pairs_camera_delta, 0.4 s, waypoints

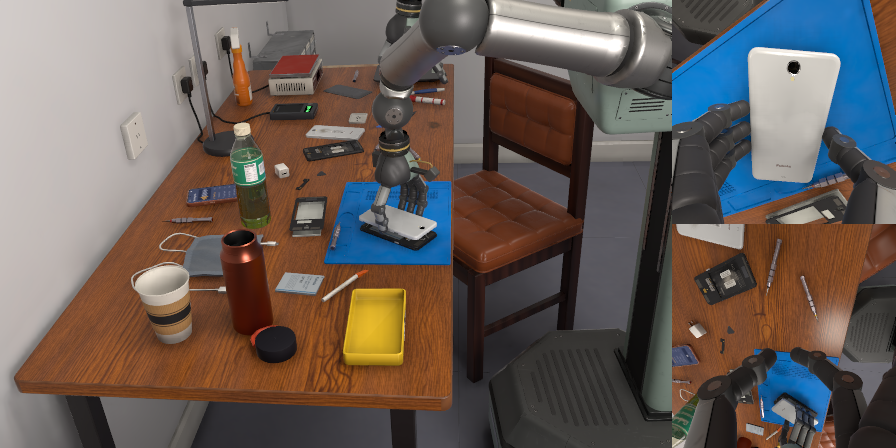R 150 -345 1703, -9 86 50, 100 10 0, 13, tips 0 -17 145, 23 102 129, 0 14 147, -23 102 129. L 127 -17 1480, 9 85 52, -66 44 -61, 72, tips 0 48 145, 23 -42 147, 0 -41 147, -23 -41 147. Base. Camera 770, -8 -87 -49

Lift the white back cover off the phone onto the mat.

R: position x=+0 y=+0 z=+0 rotation rx=+0.0 ry=+0.0 rz=+0.0 thumb thumb_x=+0 thumb_y=+0 thumb_z=+0 index index_x=+0 index_y=+0 index_z=+0 middle middle_x=+0 middle_y=+0 middle_z=+0 ring ring_x=+0 ring_y=+0 ring_z=+0 | L: position x=+0 y=-6 z=-3 rotation rx=+0.0 ry=+0.0 rz=+0.0 grip=-15 thumb thumb_x=+0 thumb_y=-6 thumb_z=+0 index index_x=+0 index_y=+4 index_z=+0 middle middle_x=+0 middle_y=+5 middle_z=+0 ring ring_x=+0 ring_y=+4 ring_z=+0 | base forward=+0 left=+0 turn_left=+0.0
